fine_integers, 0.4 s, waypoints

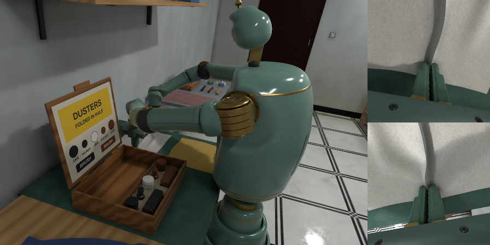R 567 -219 14, 0 0 -100, 100 7 0, 2. L 551 -13 14, 0 -1 -100, -100 -8 0, 2. Base. Camera -28 924 688, 31 -85 -43, -92 -39 10
56666,-21931,1363,-21364,-23013,-77,248,55128,-1322,1369,23011,-21291,97,243,0,0,0

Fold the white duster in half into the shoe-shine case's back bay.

56671,-21921,4167,-21363,-22940,-175,4,55120,-1341,4182,23056,-21305,86,0,19,22,-6
